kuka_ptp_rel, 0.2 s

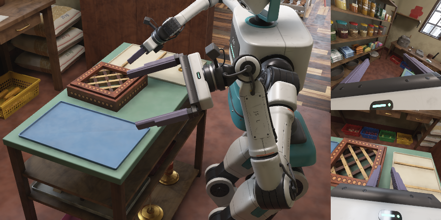R joints 97 78 -116 122 -145 62 86, 517 -421 102, 65 -27 -72, -38 -92 0, 37. L joints 14 63 46 139 66 -93 -125, 425 424 440, 95 8 -29, 20 -88 44, 128. Torso joints 310. Base. Camera 349 1237 967, 1 -82 -57, -100 -2 1

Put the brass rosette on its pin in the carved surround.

R: PTP_REL {A1 -0.54, A2 11.96, A3 0.29, A4 6.00, A5 -0.19, A6 -5.06, A7 -9.27}
L: PTP_REL {A1 0.02, A2 0.06, A3 -0.06, A4 0.02, A5 0.00, A6 0.01, A7 0.07}
